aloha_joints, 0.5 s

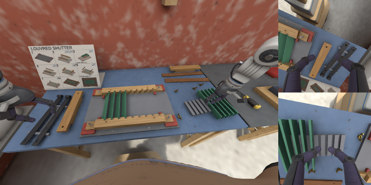R joints 115 67 -119 102 -77 11 29, 355 -443 89, 2 9 -100, -9 99 8, 18, tips 0 -18 146, 0 17 147. L joints 143 54 -130 126 -77 26 90, 307 360 188, 0 0 -100, -43 90 0, 53, tips 0 35 146, 0 -35 146. Torso joints 514. Base. Camera 97 -8 529, 65 -7 -76, -10 -99 0
[2.503, 0.944, -2.274, 2.203, -1.347, 0.447, 1.569, 0.42, 0.000, 0.035, 0.146, 0.000, -0.035, 0.146, 2.007, 1.164, -2.079, 1.775, -1.351, 0.192, 0.501, 0.14, 0.000, -0.018, 0.146, 0.000, 0.017, 0.147, 0.514, 0.000, 0.000, 0.000]

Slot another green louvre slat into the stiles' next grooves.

[2.503, 0.944, -2.274, 2.203, -1.347, 0.447, 1.569, 0.43, 0.000, 0.035, 0.146, 0.000, -0.036, 0.146, 2.055, 1.163, -2.160, 1.693, -1.388, 0.154, 0.376, 0.14, 0.000, -0.017, 0.146, 0.000, 0.017, 0.147, 0.514, 0.000, 0.000, 0.001]
